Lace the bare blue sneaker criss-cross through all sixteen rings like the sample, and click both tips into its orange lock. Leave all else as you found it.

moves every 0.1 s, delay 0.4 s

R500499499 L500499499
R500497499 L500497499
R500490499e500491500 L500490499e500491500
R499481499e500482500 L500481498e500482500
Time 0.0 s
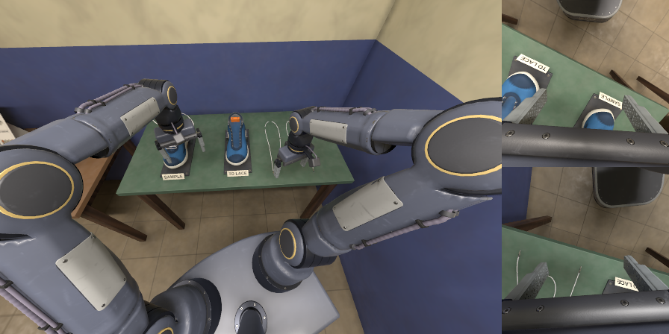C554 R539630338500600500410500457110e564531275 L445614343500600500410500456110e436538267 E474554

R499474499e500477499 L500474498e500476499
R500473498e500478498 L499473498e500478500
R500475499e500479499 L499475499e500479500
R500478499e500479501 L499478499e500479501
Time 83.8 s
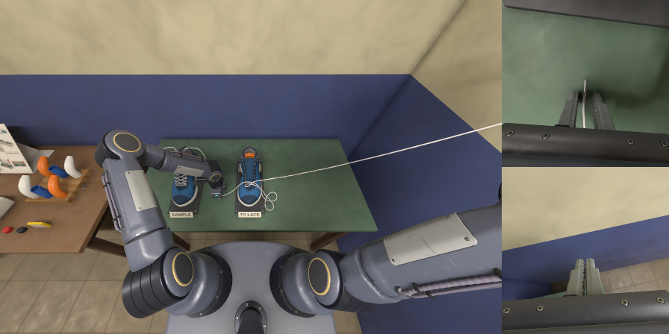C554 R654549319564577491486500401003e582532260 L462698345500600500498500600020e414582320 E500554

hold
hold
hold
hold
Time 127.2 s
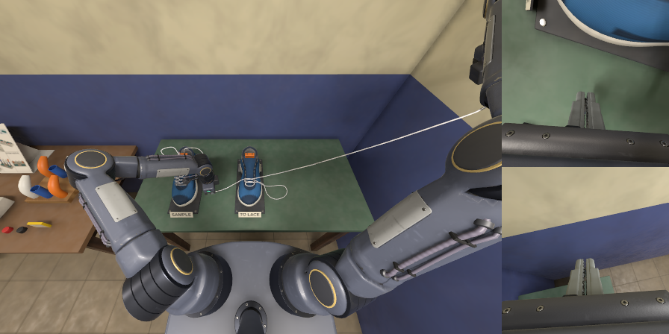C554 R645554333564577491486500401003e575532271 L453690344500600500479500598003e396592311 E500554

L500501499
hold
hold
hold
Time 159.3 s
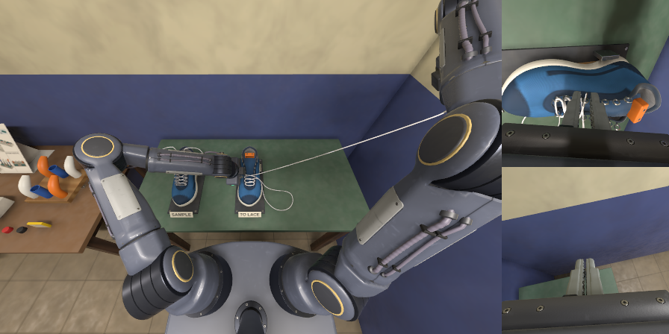C554 R634560339564577491486500401003e565531274 L491663355523587543501456590013e407580315 E500554

L502508504
L502504502
L501502500
L500501499
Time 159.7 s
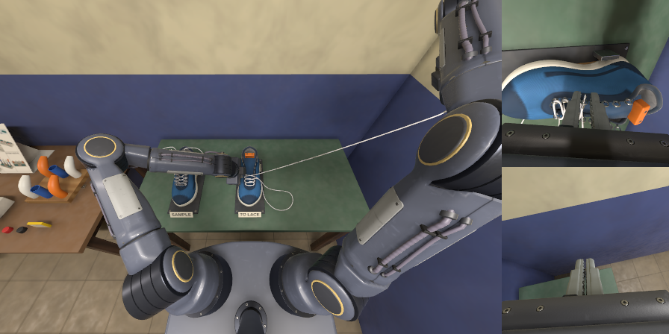C554 R634560339564577491486500401003e565531274 L491666357524587542503456590013e408583316 E500554

hold
hold
L500499499500501499487
hold
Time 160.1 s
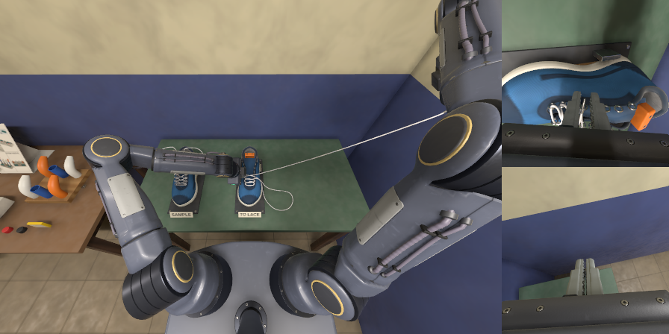C554 R634560339564577491486500401003e565531274 L492668358524587542503456590013e408584317 E500554

L500499499500500500500
hold
hold
hold
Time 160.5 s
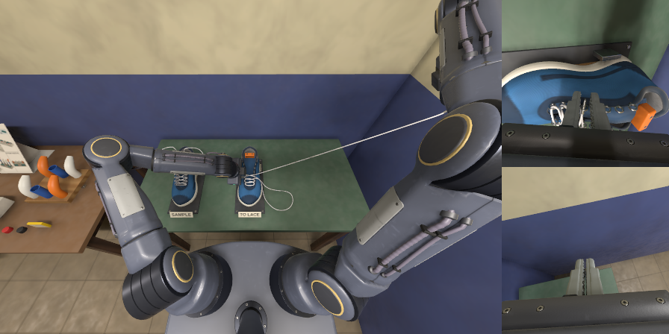C554 R634560339564577491486500401003e565531274 L492668358525587542503456590013e408584317 E500554

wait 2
L488500499499499500500
L476502499497497501500
L469505495492494503500e487496489
L470508491487490504500e492498493
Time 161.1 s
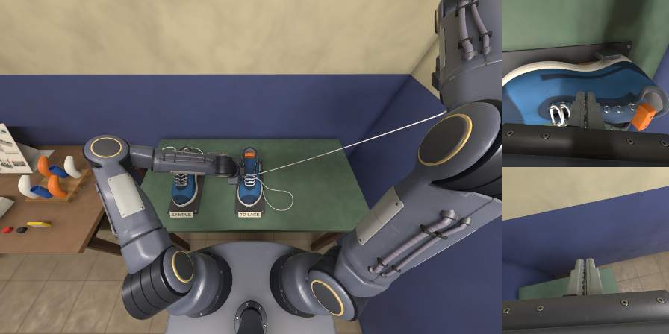C554 R634560339564577491486500401003e565531274 L492668358525587542503456590003e408584317 E500554

L470511487483486506500e496499497
L469514484480484507500
L468517481480485507500
L465520481482486506500
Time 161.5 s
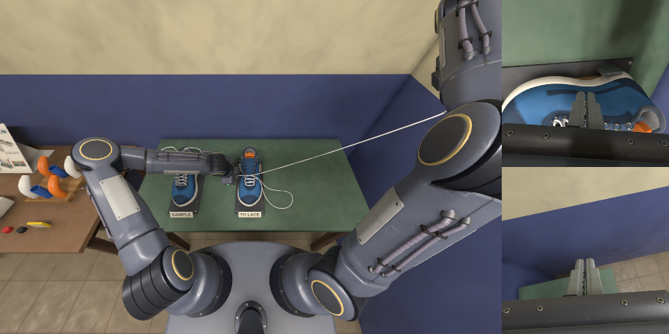C554 R634560339564577491486500401003e565531274 L481670356519592534497466594003e403582313 E500554

L462523482486489505500
L461525483490492504500e485513493
L466527486494495503500e483515492
L475529490
